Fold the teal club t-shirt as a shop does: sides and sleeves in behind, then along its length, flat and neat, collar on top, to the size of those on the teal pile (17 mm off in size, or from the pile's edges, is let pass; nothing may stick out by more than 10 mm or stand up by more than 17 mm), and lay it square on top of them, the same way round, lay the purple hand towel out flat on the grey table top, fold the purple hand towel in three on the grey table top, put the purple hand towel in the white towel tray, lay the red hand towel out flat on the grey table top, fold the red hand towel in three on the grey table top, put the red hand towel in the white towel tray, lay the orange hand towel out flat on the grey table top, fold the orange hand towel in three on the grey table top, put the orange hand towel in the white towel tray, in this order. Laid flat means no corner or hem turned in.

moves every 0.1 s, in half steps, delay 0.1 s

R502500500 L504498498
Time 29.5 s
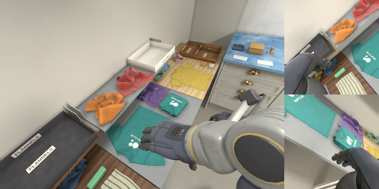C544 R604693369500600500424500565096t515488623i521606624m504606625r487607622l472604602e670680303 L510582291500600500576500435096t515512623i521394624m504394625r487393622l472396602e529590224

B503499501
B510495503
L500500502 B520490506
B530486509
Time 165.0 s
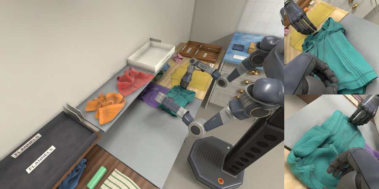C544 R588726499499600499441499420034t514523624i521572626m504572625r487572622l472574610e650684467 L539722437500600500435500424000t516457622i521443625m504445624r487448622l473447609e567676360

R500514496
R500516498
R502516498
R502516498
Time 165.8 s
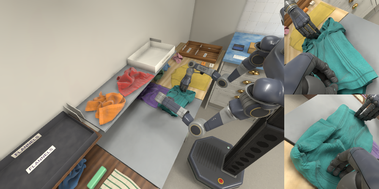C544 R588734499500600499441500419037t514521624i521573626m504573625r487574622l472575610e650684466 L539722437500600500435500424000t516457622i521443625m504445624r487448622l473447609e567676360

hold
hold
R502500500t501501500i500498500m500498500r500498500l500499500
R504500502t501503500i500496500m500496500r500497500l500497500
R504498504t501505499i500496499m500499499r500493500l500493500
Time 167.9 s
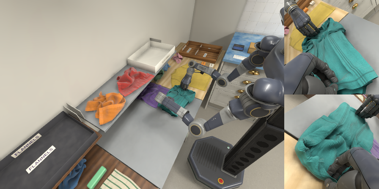C544 R589734502500600499441500419001t516542622i521557625m504559624r487555622l472557609e650683468 L539722437500600500435500424000t516457622i521443625m504445624r487448622l473447609e567676360

R502500498r500498500l500498500
Rt500509497r500498500
Ri500491497m500497499l501498500
R502498500t501510496
Rm500496499r500499500
Rl500499500
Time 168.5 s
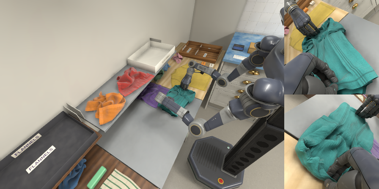C544 R589734502500600499441500419000t516541622i521556625m504557624r487553622l473554609e650683468 L539722437500600500435500424000t516457622i521443625m504445624r487448622l473447609e567676360

Rt500511496
hold
Ri499491497
Rr500499500
R502498498i500490497
R502490498498500502500l500499500
R504482500496502504500m500496499
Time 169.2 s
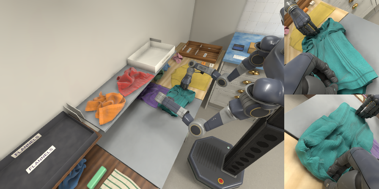C544 R590733502499600499441499419000t517541623i521556626m504556624r487551622l472553609e650683468 L539722437500600500435500424000t516457622i521443625m504445624r487448622l473447609e567676360

R504478502496502504500t500512496
R504478502494500504500r500499500
R504480502494500504500t500513495i499490496l500499500
R506482500494500504500m501496498
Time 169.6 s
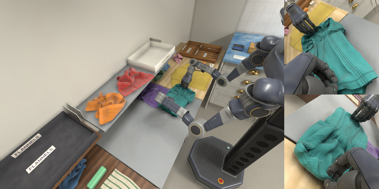C544 R590729503496600495440494420000t517541623i522556626m504556625r487551622l472552609e650683469 L539722437500600500435500424000t516457622i521443625m504445624r487448622l473447609e567676360

R504482502494502504500r500499499
R504480502494502504500
R506482502494500504500
R506484502494500506500
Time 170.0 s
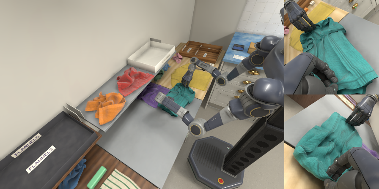C544 R591724503493599490440487421000t517541623i522556626m504556625r487550621l472552609e650683470 L539722437500600500435500424000t516457622i521443625m504445624r487448622l473447609e567676360

R506484502494502506500
R506486502494502506500
R506486502494502506500
R508486504492502506500
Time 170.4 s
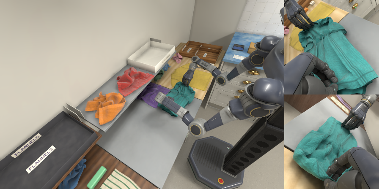C544 R592722504488598486440481422000t517541623i522556626m504556625r487550621l472552609e650682470 L539722437500600500435500424000t516457622i521443625m504445624r487448622l473447609e567676360

R508486504492502504500
R508488502492502504500m500495498
R508490502494502506500
R508490504494502506500
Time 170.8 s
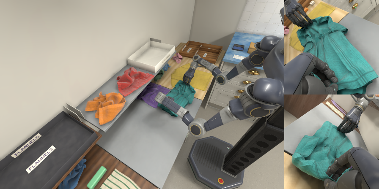C544 R593719505484597480440475425000t517541623i522556626m504556625r487550621l472552609e651682472 L539722438500600500435500424000t516457622i521443625m504445624r487448622l473447609e567676360

R510488504492502506500
R508490504494502506500
R506494502
hold
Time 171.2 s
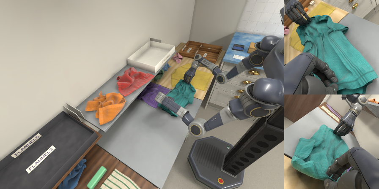C544 R594718506480595476440469426000t517541623i522556626m504556625r487550621l472552609e651681473 L539722438500600500435500424000t516457622i521443625m504445624r487448622l473447609e567676360

hold
hold
hold
hold
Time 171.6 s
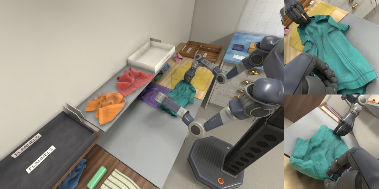C544 R594718506480595477440469426000t517541623i522556626m504556625r487550621l472552609e651681473 L539722437500600500435500424000t516457622i521443625m504445624r487448622l473447609e567676360

R500498498498498500500 L500500492
L498500486500498500500
R498498498500498500500 L496498482500496500500
R498498498502498500500 L496498482500496500500
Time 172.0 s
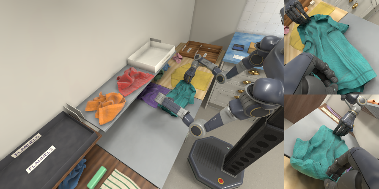C544 R594718506481595475440469426000t517541623i522556626m504556625r487550621l472552609e650681473 L539722435500600500436500423000t515456622i521443625m504445624r487448622l473447609e567676359

R500498498502498500500 L496498482500496500500
R500500498500498500500 L496498484500496500500
R500500498500498500500 L496498484
R500498498500498500500 L496500484500498500500
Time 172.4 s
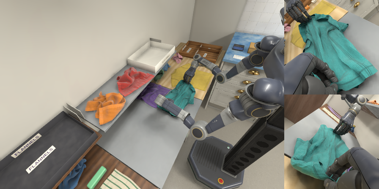C544 R594718506481595476442469425000t517541623i522556626m504556625r487550621l472552609e650681474 L537722432500600500439500421000t515456622i521443625m504445624r487448622l473447609e569677357

R500498498500498500500
hold
hold
hold
hold
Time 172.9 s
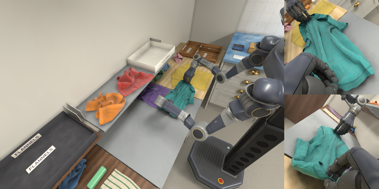C544 R593718506482595475442469424000t517541623i522556626m504556625r487550621l472552609e650680474 L537722431500600500439500421000t515456622i521443625m504445624r487448622l473447609e569678356

hold
L502498498
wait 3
B500506500
B500517500
L498498496502498500500 B500530500
